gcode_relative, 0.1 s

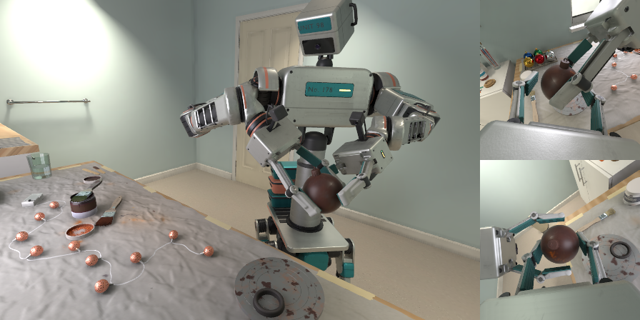R 726 -275 246, 51 60 -62, 53 -78 -33, 77. L 726 -279 246, 48 -79 -39, -87 -35 -35, 100. Camera 1146 -495 443, -95 11 -28, 11 99 3

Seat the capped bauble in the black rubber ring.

T1 G91 G1 X0.0 Y0.0 Z0.0 A0.0 B0.0 C0.0 S67.7
T2 G91 G1 X-2.3 Y3.9 Z1.5
